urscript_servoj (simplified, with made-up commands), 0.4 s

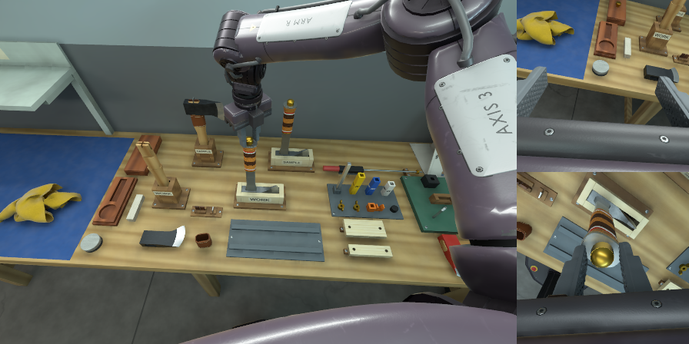R joints 113 9 -129 69 -65 33 -54, 592 -97 302, 0 0 -100, 39 -92 0, 32. L joints 36 128 -115 110 52 35 -88, 265 542 304, 88 -24 -42, -22 -97 10, 110. Torso joints 816. Base. Head -13 52. Camera 127 -14 760, 60 -14 -79, -22 -97 0
right: servoj([1.9754, 0.1604, -2.2432, 1.2005, -1.1419, 0.5814, -0.9378])
right: rq_move(182)
left: servoj([0.6225, 2.2280, -2.0010, 1.9233, 0.9018, 0.6032, -1.5345])
left: rq_move(0)
set_torso([0.816])
set_base([0.000, 0.000, 0.0000])
set_head([-0.2264, 0.9063])

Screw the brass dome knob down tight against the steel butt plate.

right: servoj([1.9715, 0.1634, -2.2396, 1.1998, -1.1414, 0.5789, -1.7770])
left: servoj([0.6240, 2.2239, -2.0035, 1.9208, 0.9026, 0.6021, -1.5357])
set_torso([0.817])
set_base([0.000, 0.000, -0.0001])
